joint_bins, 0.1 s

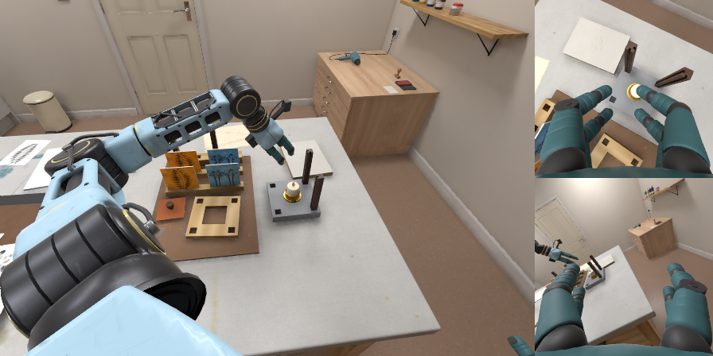R joints -28 25 16 141 80 -46 73, 424 -168 246, 72 68 -16, 57 -70 -43, 112, tips 19 -66 131, 19 66 131, -19 66 131, -19 -66 131. L joints 10 72 -2 109 71 -73 98, 512 408 197, 49 -9 -87, -19 -98 -1, 31, tips 19 24 131, 19 -23 131, -19 -24 131, -19 23 131. Torso joints 790. Base. Head 45 45. Camera 110 59 623, 51 50 -70, 70 -71 0

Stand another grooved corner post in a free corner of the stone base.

128 128 128 128 128 128 128 255 128 128 128 128 128 128 128 128 128 128 128 128 123 132 134 117 128 125 138 71 128 128 128 128 128 128 128 128 128 128 128 128 128 128 128 128 128 128
